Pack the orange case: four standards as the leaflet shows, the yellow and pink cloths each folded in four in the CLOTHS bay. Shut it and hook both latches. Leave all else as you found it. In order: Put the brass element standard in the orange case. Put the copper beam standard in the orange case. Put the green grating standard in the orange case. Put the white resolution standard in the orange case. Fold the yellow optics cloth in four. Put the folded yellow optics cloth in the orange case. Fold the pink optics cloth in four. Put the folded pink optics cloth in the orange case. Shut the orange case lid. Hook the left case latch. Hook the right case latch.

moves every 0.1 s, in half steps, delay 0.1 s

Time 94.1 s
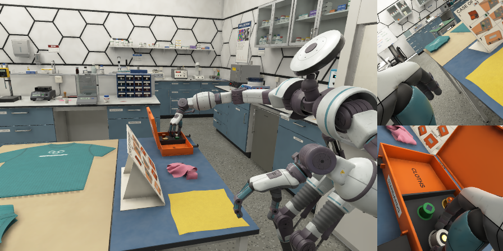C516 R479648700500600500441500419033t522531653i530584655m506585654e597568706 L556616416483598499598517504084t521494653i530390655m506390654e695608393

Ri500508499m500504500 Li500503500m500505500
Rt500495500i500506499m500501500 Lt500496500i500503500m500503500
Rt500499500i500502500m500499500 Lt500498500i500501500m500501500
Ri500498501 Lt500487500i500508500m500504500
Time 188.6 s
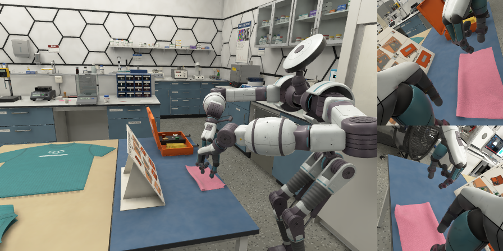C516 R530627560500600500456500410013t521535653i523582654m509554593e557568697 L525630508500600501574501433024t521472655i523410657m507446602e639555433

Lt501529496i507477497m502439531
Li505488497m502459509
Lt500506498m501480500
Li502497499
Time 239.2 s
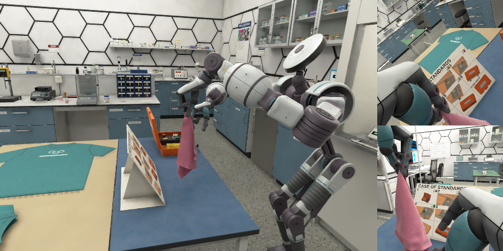C516 R515592562499576436404480479022t521528653i522586654m508555593e566564716 L499561517500600500599500489000t514441650i532443653m509444579e608553449

R509552505470522486500t500505500i500497500m500500499
R505556505470522488500t500501500i500500501m501500500
R503560504470520488500t500501500i500501500e533602503
R500560502468520488500i499500500m500500501e536602499
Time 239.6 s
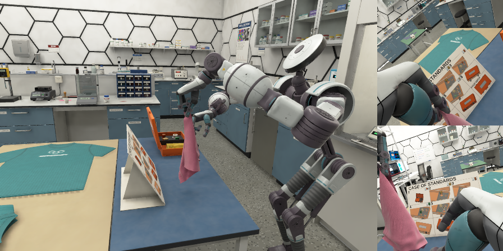C516 R517600562495564423401487495020t522530653i523586655m509554592e570579718 L499561517500600500599500489000t514441650i532443653m509444579e608553449

R500558500470520488500i500499500e538598495
R502552500474518490500i500499500e535588493
R502538500481514493500
R502526502487510494500
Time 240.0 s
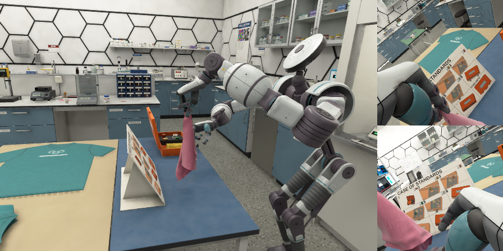C516 R517611562489548413401496510020t521530653i522586655m509554593e577598718 L499561517500600500599500489000t514441650i532443653m509444579e608553449

R500516500492506497500
R500508500
hold
hold
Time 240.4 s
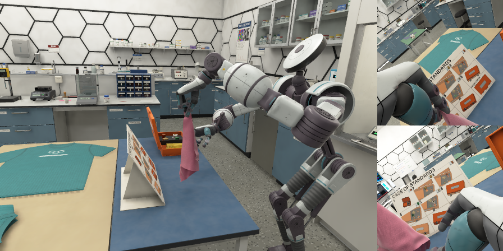C516 R517615562486542410401499515020t521530653i522586655m509554593e580605717 L499561517500600500599500489000t514441650i532443653m509444579e608553449

hold
hold
hold
hold
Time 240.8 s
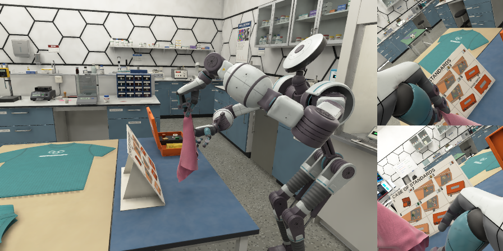C516 R517614562486542410401499515020t521530653i522586655m509554593e580605717 L499561517500600500599500489000t514441650i532443653m509444579e608553449

hold
hold
hold
hold
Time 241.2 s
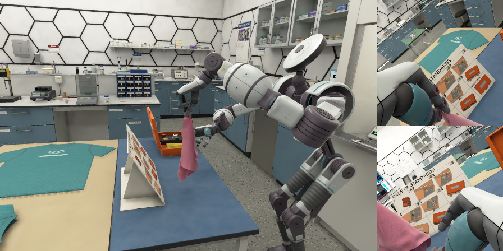C516 R517614562486542410401499515020t521530653i522586655m509554593e580605717 L499561517500600500599500489000t514441650i532443653m509444579e608553449

hold
hold
hold
hold
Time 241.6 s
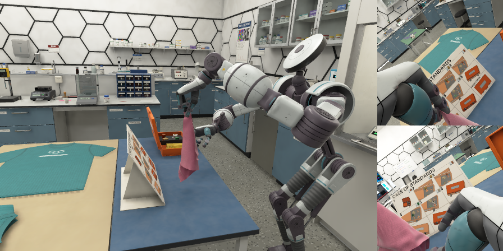C516 R517614562486542410401499515020t521530653i522586655m509554593e580605717 L499561517500600500599500489000t514441650i532443653m509444579e608553449

hold
hold
hold
hold
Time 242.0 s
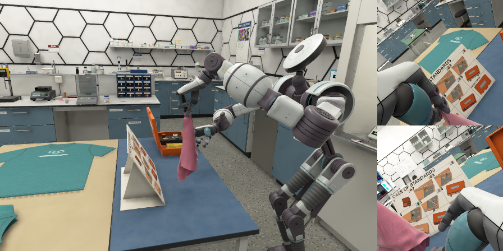C516 R517614562486542410401499515020t521530653i522586655m509554593e580605717 L499561517500600500599500489000t514441650i532443653m509444579e608553449

hold
hold
hold
hold
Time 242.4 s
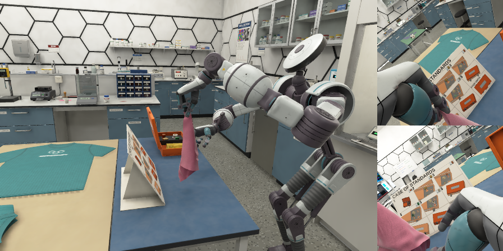C516 R517614562486542410401499515020t521530653i522586655m509554593e580605717 L499561517500600500599500489000t514441650i532443653m509444579e608553449

hold
hold
hold
R500500500498504500500 L500500502500492500500
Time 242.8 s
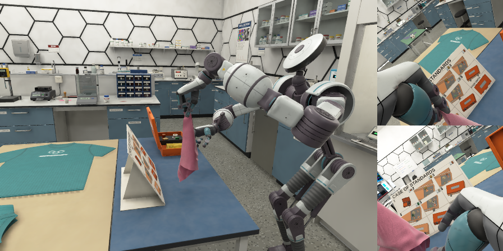C516 R517614562486542410401499515020t521530653i522586655m509554593e580605717 L499561517500600500599500489000t514441650i532443653m509444579e608553449

R500498498498510500500 L497500505500486500500
R502498498498514500500 L495500509500478500500
R502496498496518503500 L493500511500472500500
R500496498497522505500 L492500515500466500500
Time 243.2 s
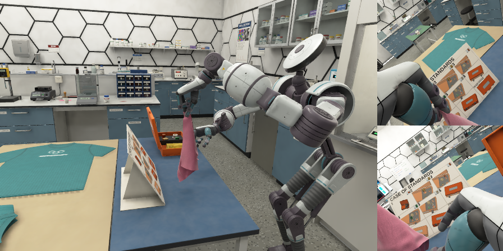C516 R517614562481541411402499520020t521530653i522586655m509554593e581608715 L499561518500600501600500498000t514442650i532443653m509444579e607552450

R501496496497524505500e501538465 L490500516500462500500
R501494496497524505500 L490500518498460500500
R501496496496526503500 L492500515498460500500
R501496496494526503500 L492500517498460500500
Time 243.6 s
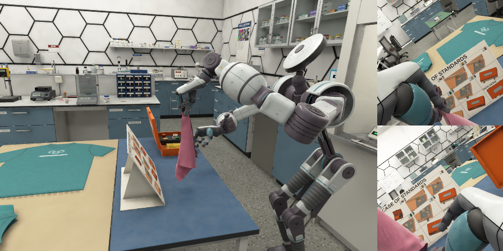C516 R516613562467539414406497535020t521530653i522586655m509554593e582615709 L497561521499600501597500523000t514442650i532443653m509444579e601551454

R503496493495526505500e497536452 L492500515500460500500
R501496496497526505500 L490500516500460500500e466484533
R501496496496526503500 L490500516500460498500e467476535
R501496494496524503500 L490500518498460498500e467462537
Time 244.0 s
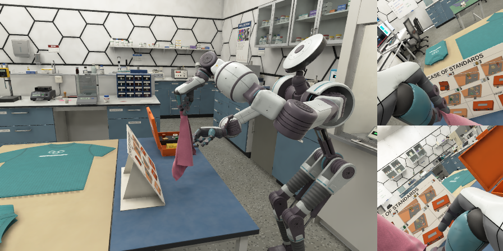C516 R516612562449535421415496553020t521530653i522586655m509554593e582624697 L495561524499600501585500553000t514442650i532443653m509444579e593547462

R501496494497524505500 L490500518498460498500e473450534
R501496494497526505500 L490500516498460500500e480436531
R501494494497526505500 L492498515500460500500e482430533
R501494492496526503500 L492498515500460500500
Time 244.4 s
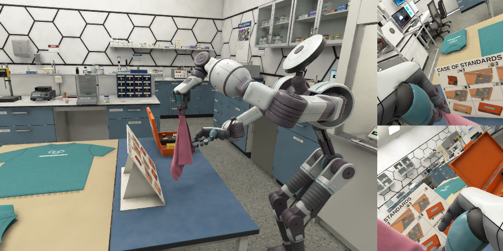C516 R515610561435531430426496567020t521530653i522586655m509554593e581629686 L493561528499600500567500575000t514442650i532443653m509444579e588536469

R501500494496526503500e499516462 L492502515500460498500e480436543
R497498494496526503500e513540432 L488502516498460498500e484424547
R497494494497526505500e528556423 L490496516498460500500e487422548
R503500492496526503500e539566416 L493504519500460500500e483442553
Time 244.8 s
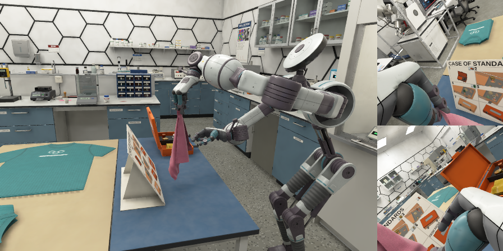C516 R515609561425528440437496578020t522530653i522586655m509554593e582633678 L491561530499600500546500589000t514442650i532443653m509444579e585526475

R499492494495526505500e535548420 L492494515500460500500e486438555
R501498494497526505500e524532428 L492498515500460500500e484442559
R499498494497526505500 L490500516500460500500e484448561
R497496492497526505500e516518431 L490500516500460500500e487448564
